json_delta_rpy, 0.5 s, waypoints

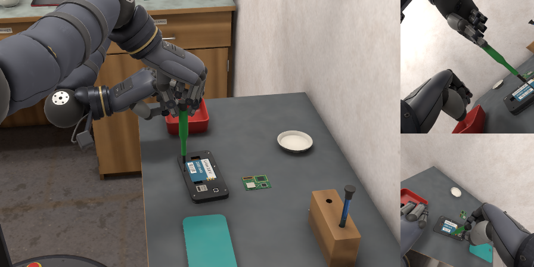R 424 -108 1029, -1 0 -100, 99 17 -1, 3, tips 15 35 125, 15 61 125, 7 45 62, -10 43 56, -22 42 51. L 408 9 964, 78 31 -54, -55 -5 -83, 0, tips 21 -44 80, 18 -46 124, 6 -43 74, -10 -40 66, -22 -39 59. Base. Camera 509 -868 1489, -6 83 -56, 100 7 -1

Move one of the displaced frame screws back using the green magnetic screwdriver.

{"right": {"position": {"x": -2.0, "y": 5.3, "z": 2.5}, "grip": 0.00, "thumb": {"thumb_x": 1.3, "thumb_y": 10.7, "thumb_z": -3.1}, "index": {"index_x": 1.7, "index_y": -10.9, "index_z": -3.6}, "middle": {"middle_x": 0.0, "middle_y": 0.1, "middle_z": 0.0}, "ring": {"ring_x": -0.3, "ring_y": -0.6, "ring_z": -0.2}, "little": {"little_x": 0.5, "little_y": 0.0, "little_z": 0.4}}, "left": {"position": {"x": 0.0, "y": -0.2, "z": 0.1}, "thumb": {"thumb_x": 0.0, "thumb_y": -0.2, "thumb_z": 0.0}, "index": {"index_x": -0.2, "index_y": -1.1, "index_z": 0.8}, "middle": {"middle_x": 0.0, "middle_y": 0.0, "middle_z": -0.1}, "ring": {"ring_x": 0.0, "ring_y": 0.0, "ring_z": -0.1}}, "base": {"forward": 0.2, "left": -0.1, "turn_left": 0.0}}
